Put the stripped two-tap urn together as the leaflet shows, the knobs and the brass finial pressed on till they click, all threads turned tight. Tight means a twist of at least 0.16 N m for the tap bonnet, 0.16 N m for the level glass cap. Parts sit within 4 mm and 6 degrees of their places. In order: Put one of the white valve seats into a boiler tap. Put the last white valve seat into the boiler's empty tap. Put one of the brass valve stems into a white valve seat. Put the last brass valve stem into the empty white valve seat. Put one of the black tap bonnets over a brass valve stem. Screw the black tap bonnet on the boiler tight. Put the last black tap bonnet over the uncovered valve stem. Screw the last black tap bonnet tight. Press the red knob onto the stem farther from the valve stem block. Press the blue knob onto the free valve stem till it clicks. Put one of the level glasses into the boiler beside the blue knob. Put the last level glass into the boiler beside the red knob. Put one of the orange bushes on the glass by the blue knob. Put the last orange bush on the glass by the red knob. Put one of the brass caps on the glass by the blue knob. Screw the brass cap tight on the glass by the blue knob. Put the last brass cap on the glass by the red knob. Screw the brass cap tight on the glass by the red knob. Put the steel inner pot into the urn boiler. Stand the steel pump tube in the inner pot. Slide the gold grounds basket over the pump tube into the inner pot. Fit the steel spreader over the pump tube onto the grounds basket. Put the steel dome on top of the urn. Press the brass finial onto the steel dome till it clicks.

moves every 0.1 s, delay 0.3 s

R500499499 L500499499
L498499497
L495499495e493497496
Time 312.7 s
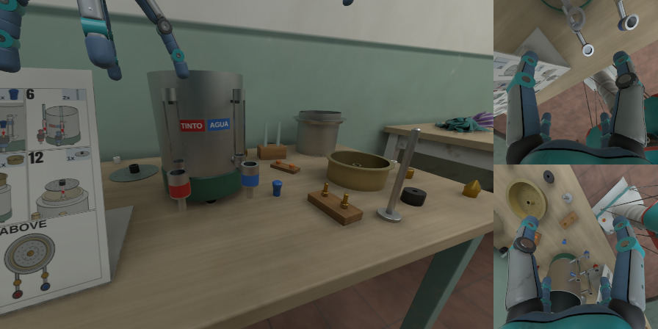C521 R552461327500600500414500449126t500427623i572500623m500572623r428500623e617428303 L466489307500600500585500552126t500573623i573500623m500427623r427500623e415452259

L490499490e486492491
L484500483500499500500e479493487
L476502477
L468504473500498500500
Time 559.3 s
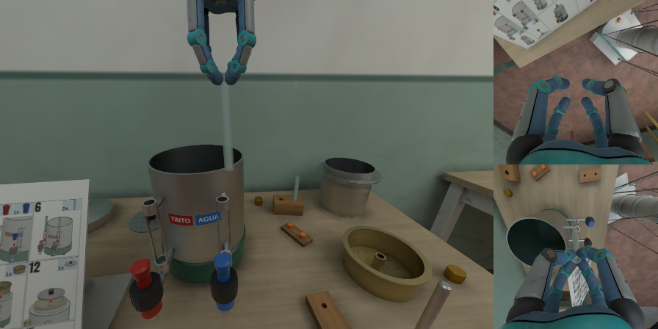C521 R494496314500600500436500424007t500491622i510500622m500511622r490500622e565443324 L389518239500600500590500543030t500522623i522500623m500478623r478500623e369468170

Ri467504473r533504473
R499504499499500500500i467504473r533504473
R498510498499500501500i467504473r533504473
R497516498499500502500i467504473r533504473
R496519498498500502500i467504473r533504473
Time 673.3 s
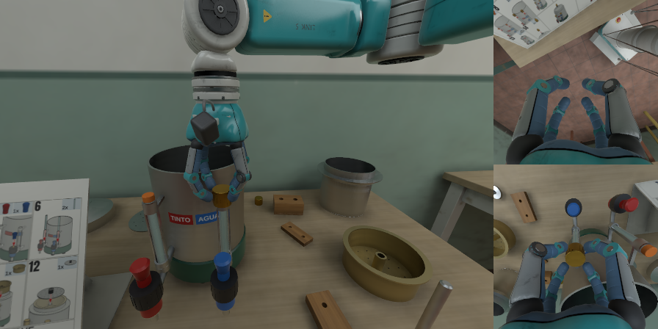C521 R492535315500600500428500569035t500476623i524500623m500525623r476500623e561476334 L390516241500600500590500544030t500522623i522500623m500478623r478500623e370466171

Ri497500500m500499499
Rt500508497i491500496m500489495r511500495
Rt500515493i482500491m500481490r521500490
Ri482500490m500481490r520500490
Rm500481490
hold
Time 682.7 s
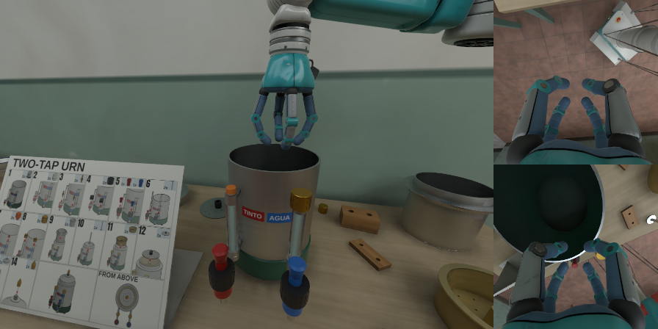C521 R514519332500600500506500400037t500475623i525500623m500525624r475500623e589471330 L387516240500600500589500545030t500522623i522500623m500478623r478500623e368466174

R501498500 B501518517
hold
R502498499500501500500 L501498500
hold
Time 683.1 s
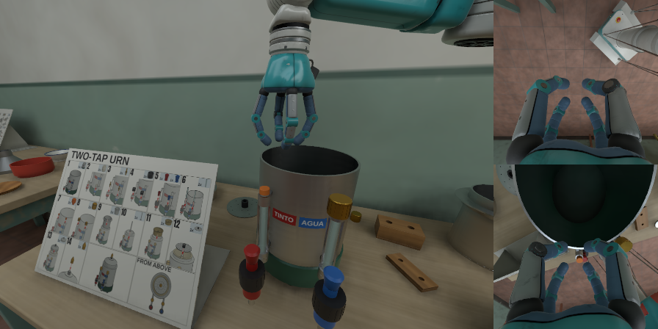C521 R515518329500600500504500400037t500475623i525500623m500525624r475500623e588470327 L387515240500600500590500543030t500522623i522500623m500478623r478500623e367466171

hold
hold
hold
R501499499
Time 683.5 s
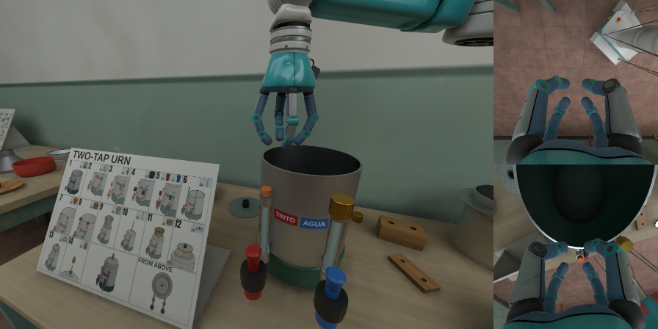C521 R516518329500600500503500400037t500475623i525500623m500525624r475500623e588470327 L387515241500600500591500542030t500522623i522500623m500478623r478500623e367466171

hold
hold
R501494499t500492500i508500500m500508500r492500500 B500500500
R503488499t500490500i510500500m500510500r490500500
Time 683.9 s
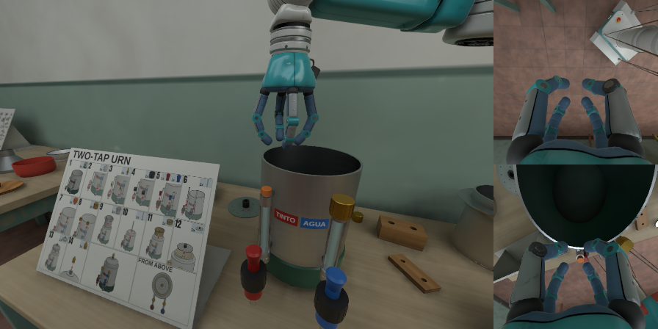C521 R517518329500600500503500400037t500475623i525500623m500525624r475500623e588470327 L387515240500600500591500542030t500522623i522500623m500478623r478500623e367466171

R508481499
R516477499
R525477499
R532480500
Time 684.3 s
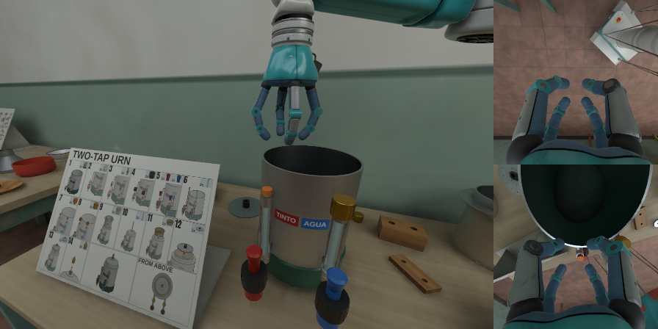C520 R514513332500600500503500400052t500467623i532500623m500532624r468500624e585468330 L384514243500600500590500543030t500522623i522500623m500478623r478500623e364464173

R539485502500501500500
R543491504
R546497506
R547503509
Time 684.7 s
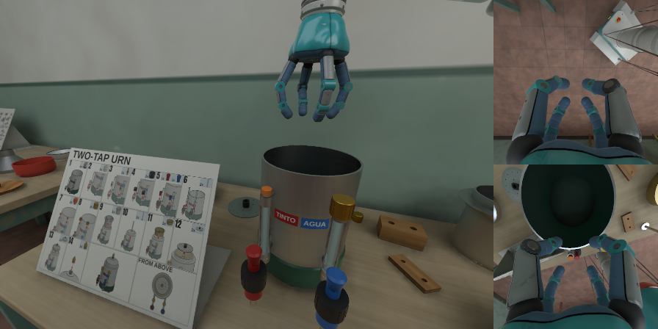C521 R529506329500600500502500400057t500465623i535500623m500535624r465500623e598463322 L387515240500600500591500542030t500522623i522500623m500478623r478500623e367466171

R546510512500501500500
R545515515500502500500
R543520517
R540525519500501500500
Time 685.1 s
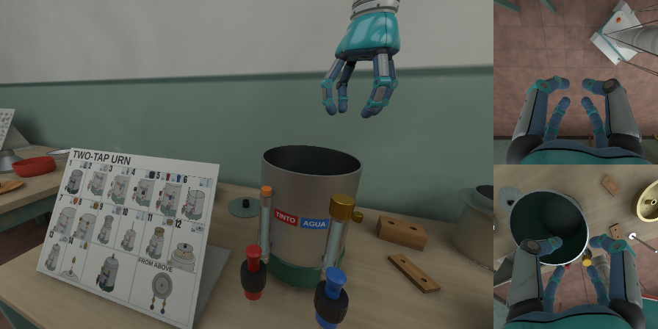C521 R549506332500600500501500400057t500465623i535500623m500535624r465500623e615458309 L387515240500600500591500542030t500522623i522500623m500478623r478500623e367466171

R537529521500502500500
R534533523
R532538526501501500500
R530541528501502500500
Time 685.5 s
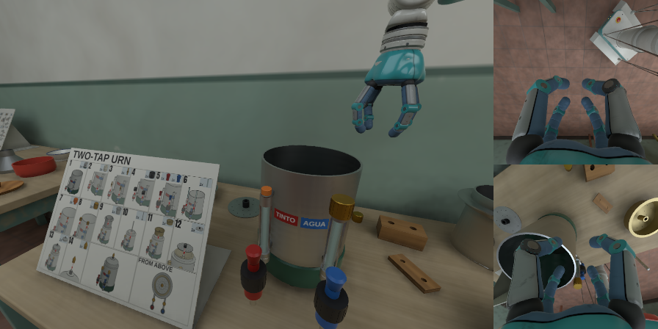C521 R568516340500600500499500400057t500465623i535500623m500535624r465500623e625454297 L387515240500600500591500542030t500522623i522500623m500478623r478500623e367466171

R527545529
R523547529500502500500
R519548529e490526519
R516550530
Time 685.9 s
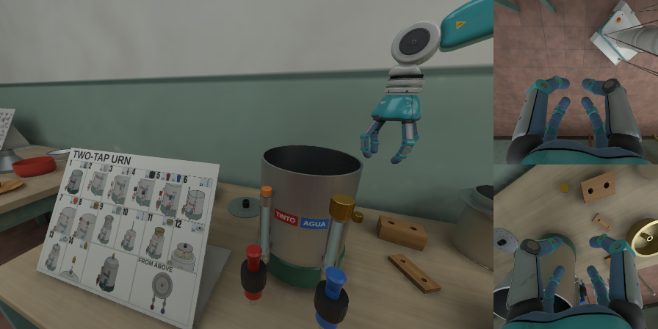C521 R582534352500600500497500400057t500465623i535500623m500535624r465500623e625457297 L387515240500600500591500542030t500522623i522500623m500478623r478500623e367466171

R512549530501501499500
R510548527
R506543523
R503537518
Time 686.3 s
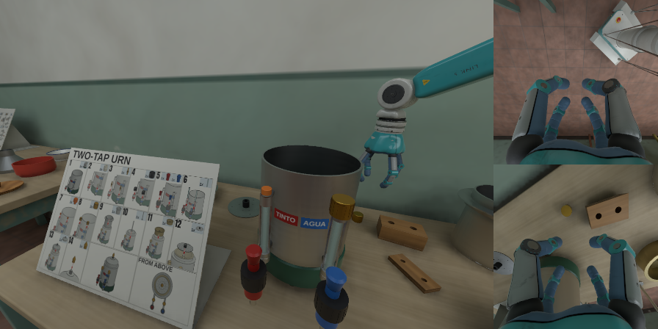C521 R590556365500600499495499400057t500465623i535500623m500535624r465500623e621469306 L387515240500600500591500542030t500522623i522500623m500478623r478500623e367466171

R502530512501501500500
R501523507
R500516503
R500509501
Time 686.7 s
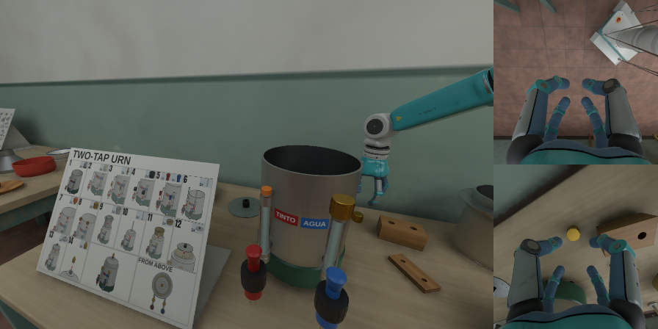C521 R593576375500600499494499400057t500465623i535500623m500535624r465500623e611488314 L387515240500600500591500542030t500522623i522500623m500478623r478500623e367466171

R500503500
R500500499
hold
hold
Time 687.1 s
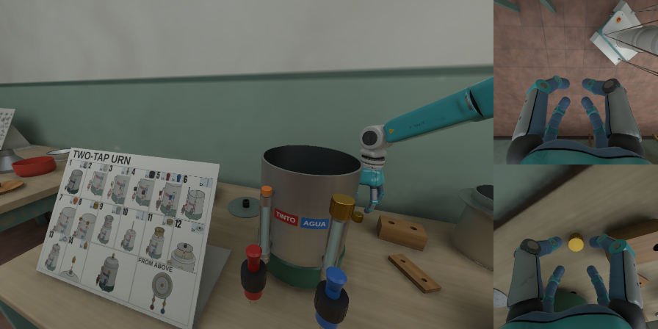C521 R593581376500600500494500400057t500465623i535500623m500535624r465500623e609491315 L387515240500600500591500542030t500522623i522500623m500478623r478500623e367466171

hold
R500502500t500505500i495500500m500494500r506500500
R500507500
R500513499500500501500t500505500i495500500m500494500r506500500
R500517499t500505500i495500500m500494500r506500500
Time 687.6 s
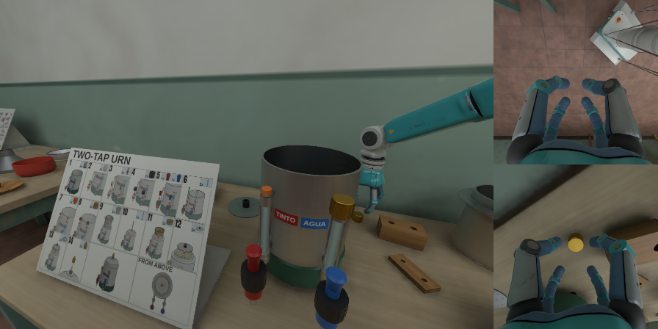C521 R594582376500600500494500400057t500465623i535500623m500535624r465500623e609492315 L387515240500600500591500542030t500522623i522500623m500478623r478500623e367466171

R500517499t500505500i495500500m500494500r506500500
R500514499t500505500i495500500m500494500r506500500
R500508499t500505500i495500500m500494500r506500500
R500504499t500505500i495500500m500494500r506500500
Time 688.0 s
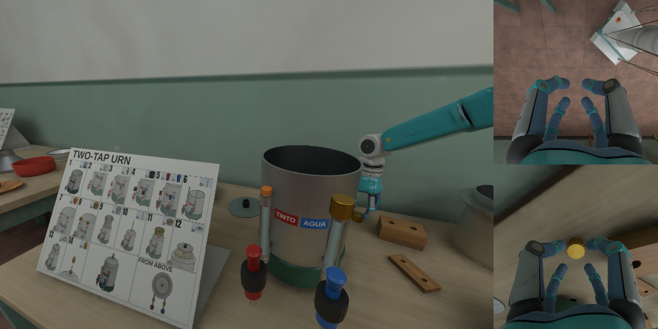C521 R593588376499600500494500400043t500472623i529500623m500528624r472500624e607496316 L387515240500600500591500542030t500522623i522500623m500478623r478500623e367466171

R501501500t500505500i495500500m500494500r506500500
Ri495500500m500494500r506500500
Rt500499500i495500500m500493500r506500500
Rt500504498i495500498m500494497r505500497
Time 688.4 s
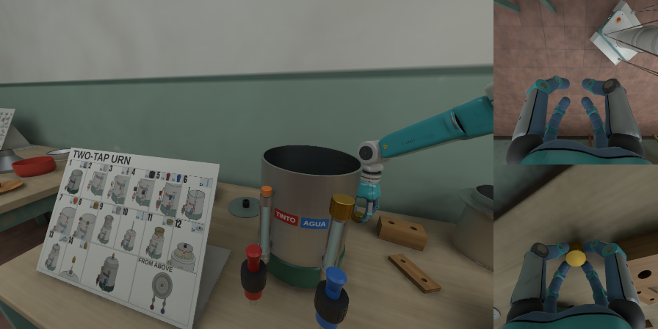C521 R593592376499600500494500400030t500478623i523500623m500521624r479500624e605499316 L387515240500600500591500542030t500522623i522500623m500478623r478500623e367466171

Rt500511495i486500493m500484492r515500492
Rt500518491i477500487m500476485r523500486
Rt500519490i474500485m500474483r525500484
Ri475500486m500474484r525500485
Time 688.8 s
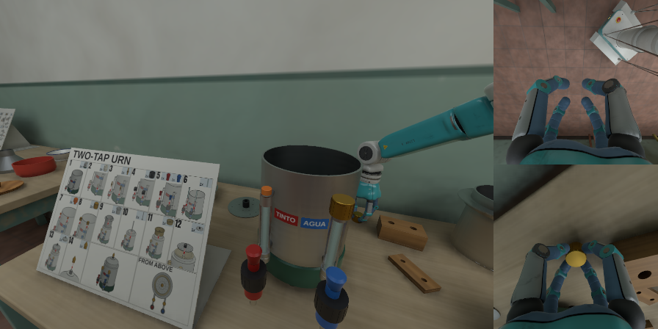C521 R593592376500600500494500400026t500479623i521500624m500518624r482500624e604499316 L387515240500600500591500542030t500522623i522500623m500478623r478500623e367466171

Rt500518491
Rm500475485
hold
R500494499
R500489499
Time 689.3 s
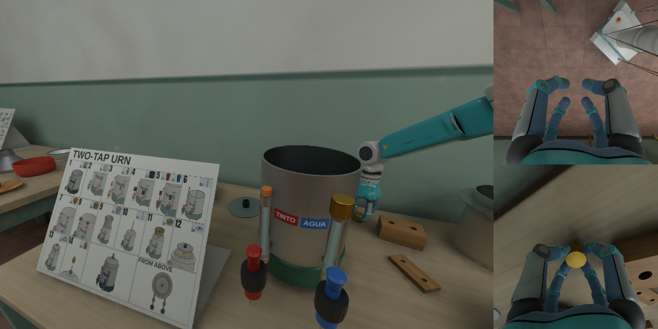C521 R593592376499600500494500400023t500481623i520500623m500517623r483500623e604499316 L387515240500600500591500542030t500522623i522500623m500478623r478500623e367466171

R501480496500497500500
R500473491500494500500
R500465483500491500500
R499460475500488500500
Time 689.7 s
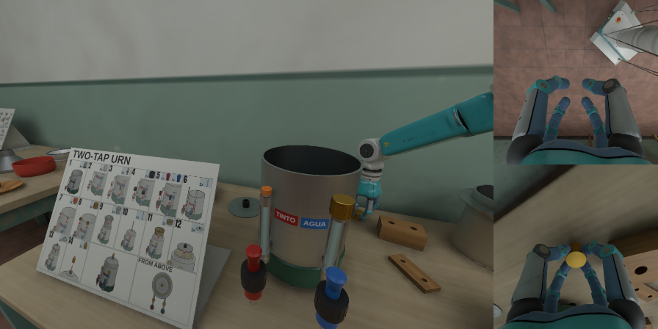C521 R593589375499600500495500400023t500481623i520500623m500517623r483500623e606498316 L387515240500600500591500542030t500522623i522500623m500478623r478500623e367466171

R497455469500483500500
R495452464500478500500
R493451461500473500500
R490451461500469500500
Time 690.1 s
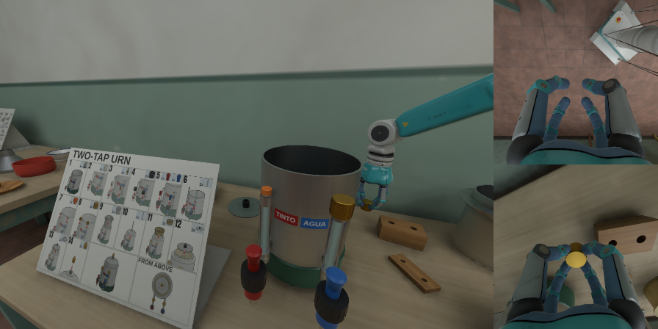C521 R593574367500600500511500401023t500481623i520500623m500517623r483500623e615484311 L387515240500600500591500542030t500522623i522500623m500478623r478500623e367466171

R488453461499463500500
R486454463499459501500
R483456464500456501500
R482460466500455500500
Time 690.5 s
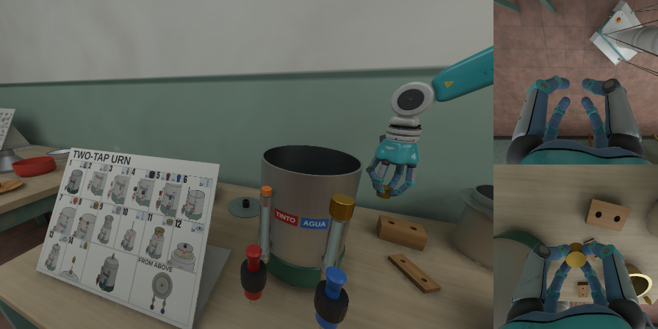C521 R589553350500600501551501414023t500481623i520500623m500517623r483500623e625465301 L387515240500600500591500542030t500522623i522500623m500478623r478500623e367466171

R480462469500454500500
R478464471499453500500
R476466472499454500500i475499486r524499486
R475468474500455500500
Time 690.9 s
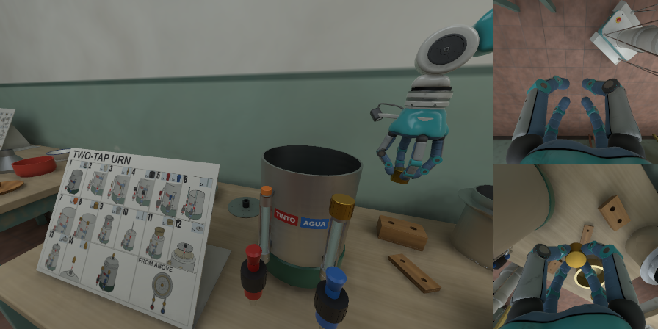C521 R581535335500600501594500465023t500481623i520500623m500517623r483500623e628451291 L387515240500600500591500542030t500522623i522500623m500478623r478500623e367466171

R471470476500455500500
R467471476499455500500
R463474478499456500500i475499486r524499486
R460477481500458501500i475499486r524499486
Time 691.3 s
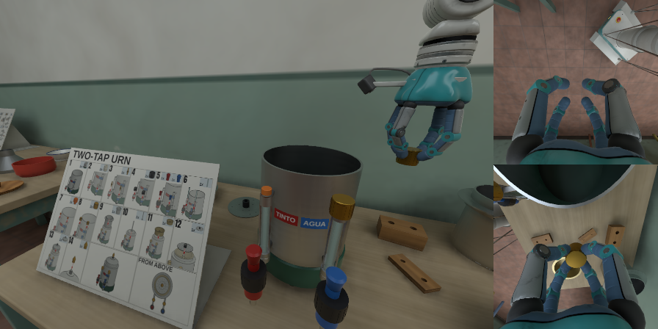C521 R568519322501600501591499542023t500481623i520500623m500517623r483500623e628446287 L387515240500600500591500542030t500522623i522500623m500478623r478500623e367466171

R460482485500464501500i475499486r524499486e477522541
R459485489500468500500i475499486r524499486
R457490492500472500500i475499486r524499486
R456495495499475500500i475499486r524499486
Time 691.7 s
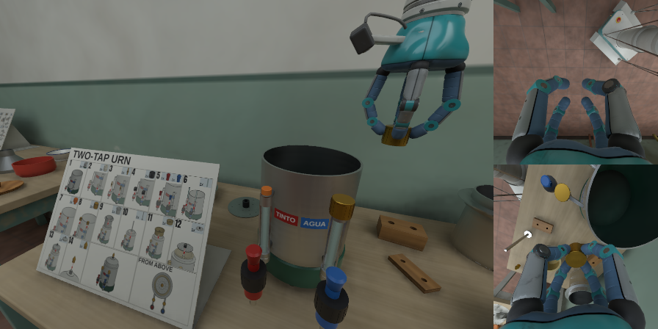C521 R553510314500600501554500584023t500481623i520500623m500517623r483500623e625452296 L387515240500600500591500542030t500522623i522500623m500478623r478500623e367466171

R455500498499477500500i475499486r524498486
R455504500500480500500i475498486r524498486
R457510503501483500500i475498486r524498486
R461515505500486501500i475498485r524498486
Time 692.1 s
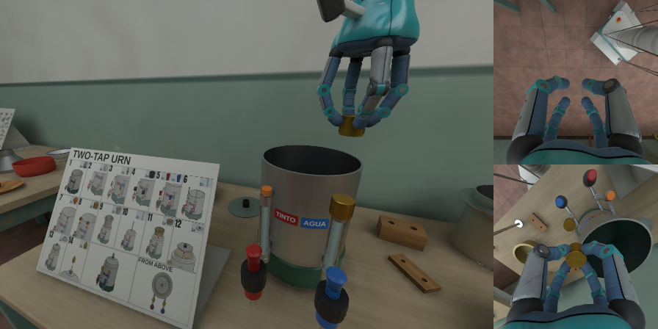C521 R534507312500600500515500599023t500481623i520500623m500517623r483500623e608462316 L387515240500600500591500542030t500522623i522500623m500478623r478500623e367466171

R467520506500488501500i475498485r524498486e468514511
R474523506500489500500i475498485r524498486
R483523504500492500500i475498486r524498486
R491521502500495501500i475498486r524498486
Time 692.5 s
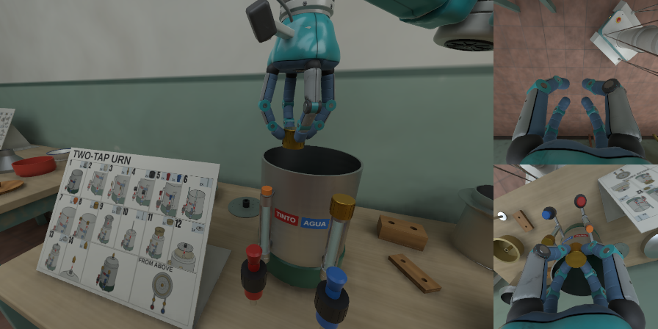C521 R515513314500600499489501599023t500481623i520500623m500517623r483500623e586471328 L387515240500600500591500542030t500522623i522500623m500478623r478500623e367466171

R497514500501497501500i475498486r524498486
R500508499i475498486r524498487
R501503499i475498486r524498487
Ri476498486r524498486
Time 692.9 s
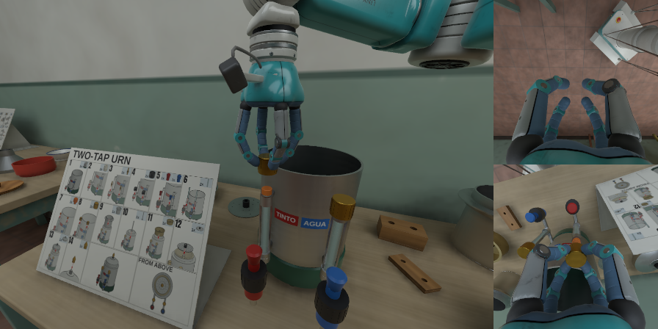C521 R509523316501600500478500598023t500481623i520500623m500517623r483500623e579477329 L387515240500600500591500542030t500522623i522500623m500478623r478500623e367466171

Ri476498486r524498486
Ri476498486r524498486
Ri475498486r524498486
Ri475498486r524498486
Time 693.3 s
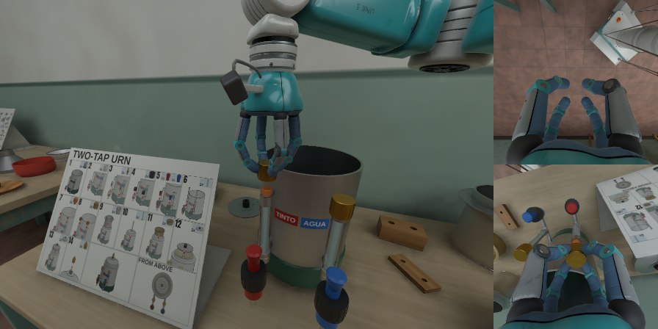C521 R509525316500600500478500598023t500481623i520500622m500517623r483500623e579479329 L387515240500600500591500542030t500522623i522500623m500478623r478500623e367466171

Ri476498486r524498486
Ri476498486r524498486
R500499499i476498486r524498486
R500501500i476498486r524498486
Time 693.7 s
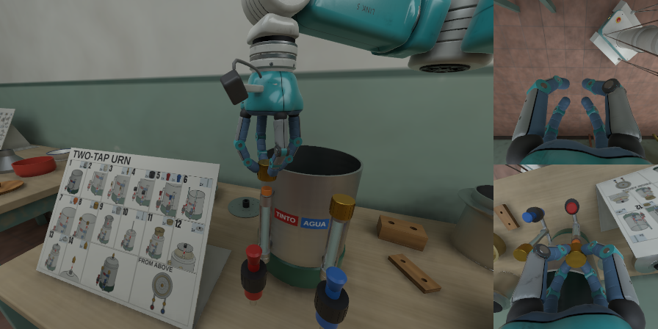C521 R509525316500600500478500598023t500481623i520500623m500517623r483500623e579479329 L387515240500600500591500542030t500522623i522500623m500478623r478500623e367466171

R501503500i476498486r524498486
R501504500i476498486r524498486
R501504499i476498486r524498486
R500504499i476498486r524497486
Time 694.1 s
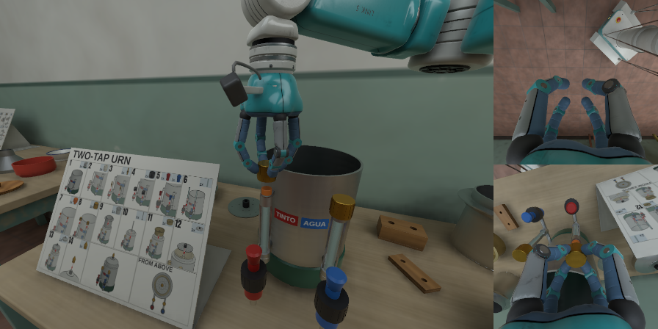C521 R509526316500600500478500598023t500481623i520500622m500517623r483500623e579479329 L387515240500600500591500542030t500522623i522500623m500478623r478500623e367466171

R500504499i476497486r524497486
R500504500i476497486r524497486
R500504499i476497486r524497486
R501504499i476497486r524497486
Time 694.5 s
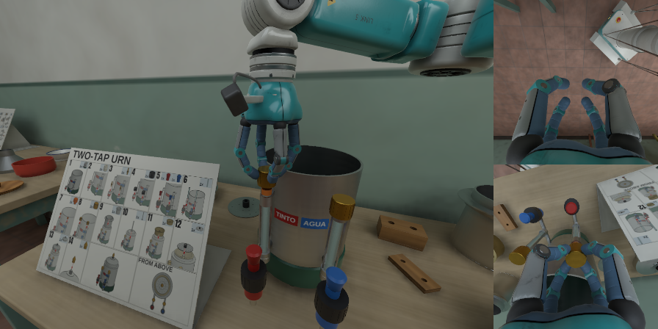C521 R509528316500600500478500598023t500481623i520500622m500517623r483500623e579480329 L387515240500600500591500542030t500522623i522500623m500478623r478500623e367466171

R501504499i476497486r524497486
R500504500i476497486r524497486
R500503499i476497486r524497486
R500502499i476497486r524497486
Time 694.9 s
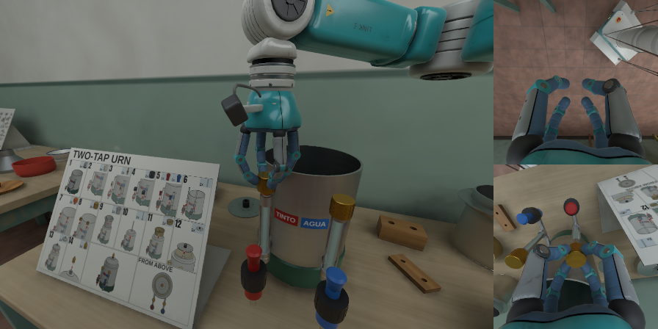C521 R509531316500600500478500598023t500481623i520500622m500517623r483500623e579482329 L387515240500600500591500542030t500522623i522500623m500478623r478500623e367466171

R501501499i476497486r524497486
R501502499i476497486r524497486
R501502500i476497486r524497486
R500498499i476497486m501475485r524497486
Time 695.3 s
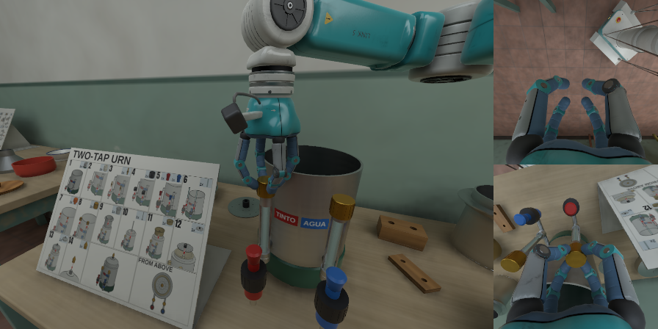C521 R509533316500600500478500598023t500481623i520500622m500517623r483500623e579483329 L387515240500600500591500542030t500522623i522500623m500478623r478500623e367466171

Ri475497486m501475485r524497486
R500499500i476497486m501475485r524497486
Ri476497486m501475485r524497486
Ri476497486m501475485r524497486
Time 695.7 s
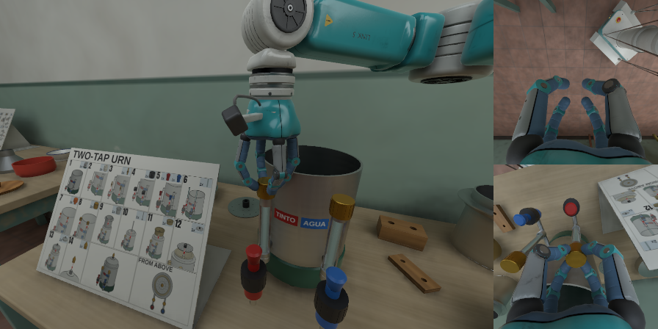C521 R509533316500600500478500598023t500481623i520500622m500517623r483500623e579483329 L387515241500600500591500542030t500522623i522500623m500478623r478500623e367466171

Ri476497486m501475485r524497486
Ri475497486m501475485r524497486
Ri475497486m501475485r524497486
R500499498i476497486m501475485r524497486
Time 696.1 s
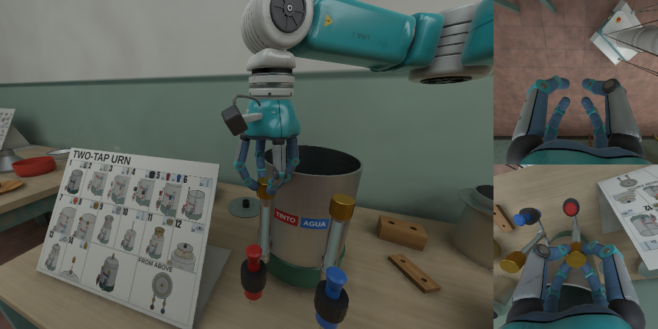C521 R509533316500600500478500598023t500481623i520500622m500517623r483500623e579483329 L387515240500600500591500542030t500522623i522500623m500478623r478500623e367466171

Ri476497486m501475485r524497486
R501499499i476497486m501475485r524497486
R502499499i475497486m501475485r524497486
R502500499i475497486m501475485r524497486
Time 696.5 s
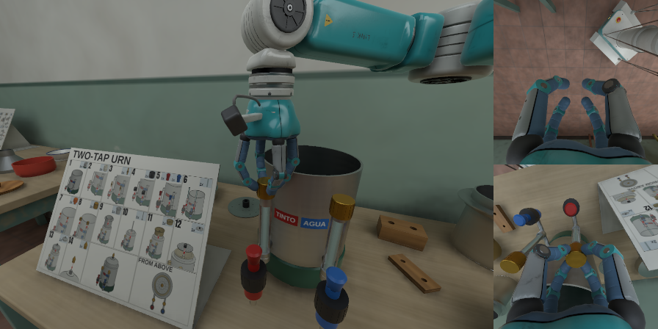C521 R508533316500600500478500598023t500481623i520500622m500517623r483500623e579483329 L387515240500600500591500542030t500522623i522500623m500478623r478500623e367466171

R501500500i475497486m501475485r524496486
R501499501i475496486m501475485r524496486
Ri475496486m501475485r524496486
R500500501i475496486m501475485r524496486
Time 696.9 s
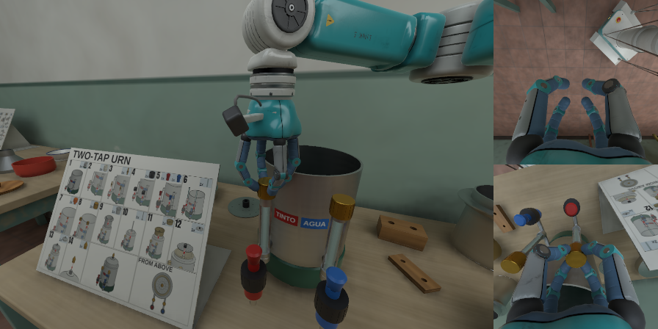C521 R509533316500600500478500598023t500481623i520500623m500517623r483500623e579483329 L387515240500600500591500542030t500522623i522500623m500478623r478500623e367466171

Ri476496486m501475485r524496486
R499499500i476496486m501475485r524496486
R499498500i475496486m501475485r524496486
R499499499i475496486m501475485r524496486
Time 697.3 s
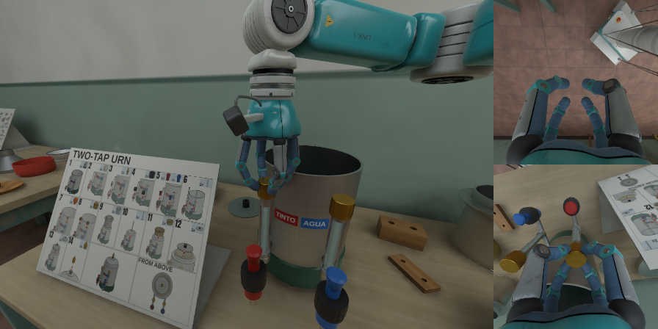C521 R509533316500600500478500598023t500481623i520500623m500517623r483500623e579483329 L387515240500600500591500542030t500522623i522500623m500478623r478500623e367466171

Ri475496486m501475485r524496486
R499499498i476496486m501475485r524496486
R499499498t500518490i476496486m501475485r524496485
R500500498i476496486m501475485r524496485
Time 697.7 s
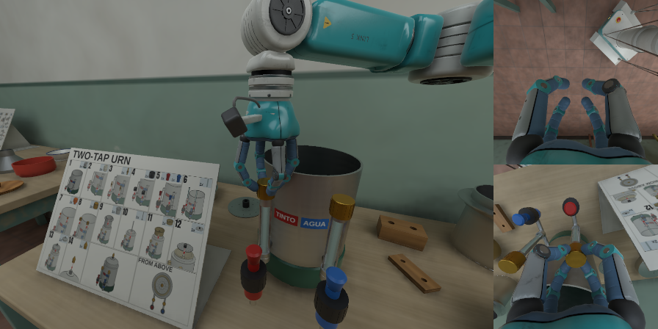C521 R509533316501600500478500598023t500481623i519500623m500517623r483500623e579483329 L387515240500600500591500542030t500522623i522500623m500478623r478500623e367466171

Ri476496486m501475485r524496486
R500498499i476496486m501475485r524496486
Ri476496486m501475485r524496486
Rt500518491i475496486m501475485r524496486
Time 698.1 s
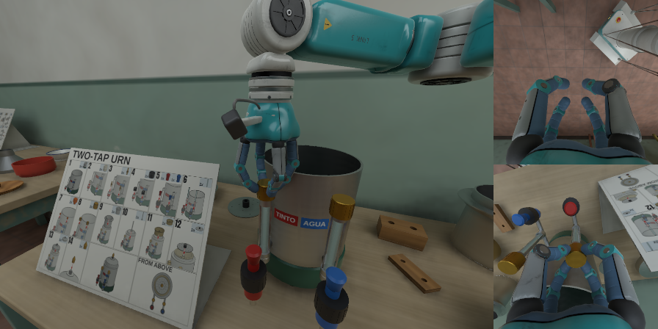C520 R505532319501600501477500597023t500481622i519500622m500517623r483500623e575482333 L384514243500600500590500543030t500522623i522500623m500478623r478500623e364464173

Ri475496486m501475485r524496486
Ri475496486m501475485r524496486
Ri476496486m501475485r524496486
R500499499500508500500t500518490i476496486m501475485r524496486
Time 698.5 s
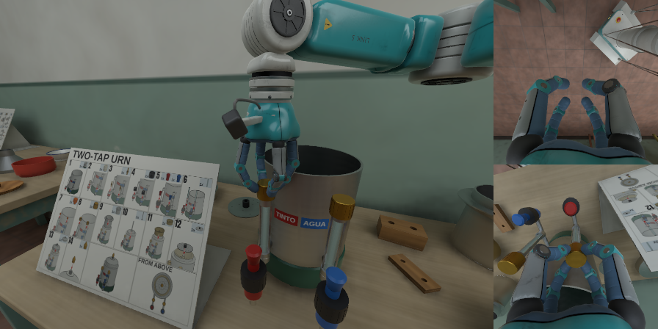C521 R509534316500600500478500598023t500481623i520500622m500517623r483500623e579483329 L387515240500600500591500542030t500522623i522500623m500478623r478500623e367466171

R500499499500519500500i475496486m501475485r524496486
R500500499500530500500i475496486m501475485r524496486
R500500499500540500500i475496486m501475485r524496486
R500499499500545500500t500518491i476496486m501475485r524496486
R500499499500547500500i476496486m501475485r524496486
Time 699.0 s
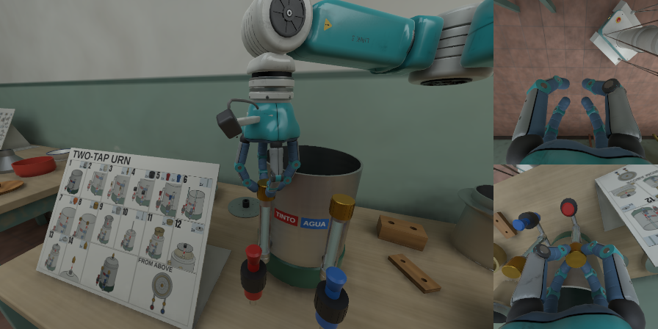C521 R509534316501600500492500600023t500481623i520500622m500517623r483500623e579484329 L387515240500600500591500542030t500522623i522500623m500478623r478500623e367466171

R500500500500547500500i476496486m501475485r524496486
R500500500500547500500i476496486m501475485r524496486
R500499500500546500500i476496486r524496486
R500499500500547500500t500518490i476496486r524496486
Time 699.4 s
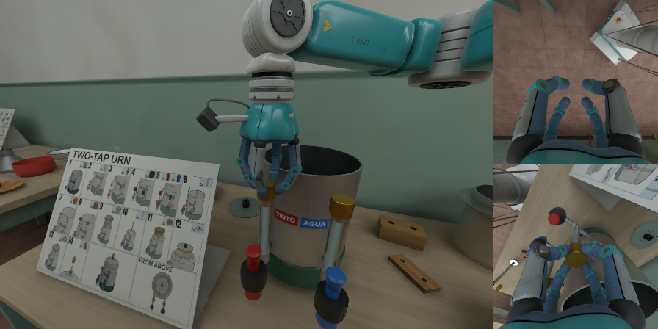C521 R509534316501600500554500584023t500481623i520500622m500517623r483500623e579485329 L387515240500600500591500542030t500522623i522500623m500478623r478500623e367466171

R500499500500547500500i476496486r524496486
R501499501501546500500i476496486r524496486
R501500501501547499500i476496486r524496486
R501500500500547499500t500518491i476496486r524496486
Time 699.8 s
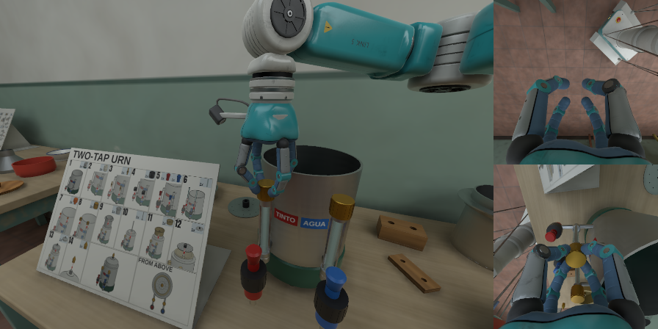C521 R509534316500600500596500528023t500481623i519500622m500517623r483500623e579486329 L387515240500600500591500542030t500522623i522500623m500478623r478500623e367466171

R501499500500547500500i476496486r524496486
R502499500500547500500i476496486r524496486
R502500500500547499500i476496486r524496485
R502500500500547499500t500518490i476496486r524496485
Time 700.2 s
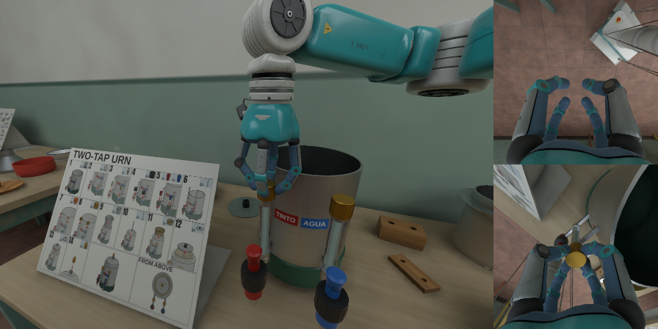C521 R509534316500600500591500459023t500481623i519500622m500517623r483500623e579488329 L387515241500600500591500542030t500522623i522500623m500478623r478500623e367466171

R502500500500547499500i476496486r524496485
R502500500500547499500t500519490i476496486r524496485
R502500500500546499500t500518491i476496486r524496486
R502499499500547500500i476496486r524496486
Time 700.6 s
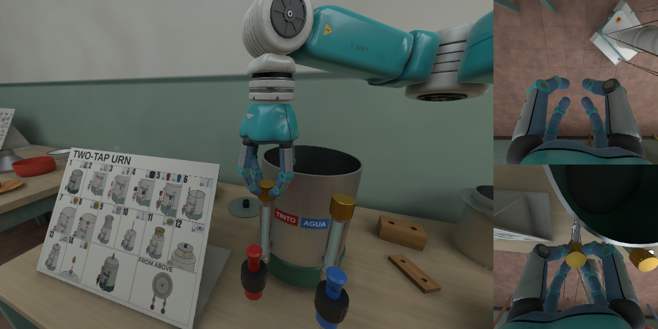C521 R508534315500600500542500409023t500481623i519500622m500517623r483500623e579490328 L387515240500600500591500542030t500522623i522500623m500478623r478500623e367466171

R502500499500546500500i476496486r524496486
R502500499499545499500t500518490i476496486r524496485
R502500499499540499500i476496486r524496485
R501500499500529499500i476496486r524496485
